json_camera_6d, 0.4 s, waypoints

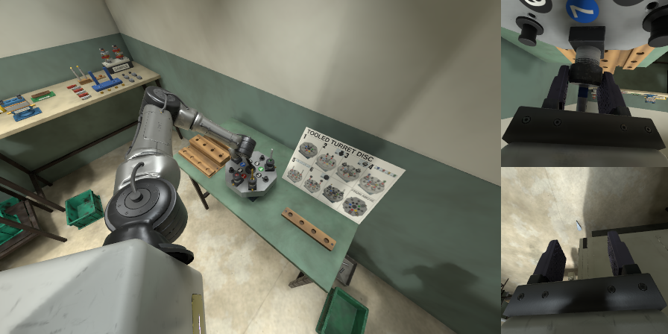R 261 568 20, 0 62 78, 80 47 -38, 61. L -74 -75 853, -31 3 95, -88 38 -30, 41. Base. Head 75 52. Camera 769, 0 -62 -78
{"right": {"position": [0.261, 0.568, 0.020], "rotation": [0.606, -0.623, 0.495, 0.796, 0.474, -0.377], "gripper": 0.061}, "left": {"position": [-0.074, -0.075, 0.853], "rotation": [0.371, 0.924, 0.087, -0.876, 0.380, -0.296], "gripper": 0.041}, "base": [0.000, 0.000, 0.000], "head": [1.315, 0.899]}

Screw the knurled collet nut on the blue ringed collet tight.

{"right": {"position": [0.262, 0.567, 0.020], "rotation": [0.606, -0.624, 0.494, 0.796, 0.474, -0.377], "gripper": 0.061}, "left": {"position": [-0.074, -0.074, 0.852], "rotation": [0.246, 0.968, 0.050, -0.947, 0.251, -0.199], "gripper": 0.053}, "base": [0.000, 0.000, 0.000], "head": [1.315, 0.899]}
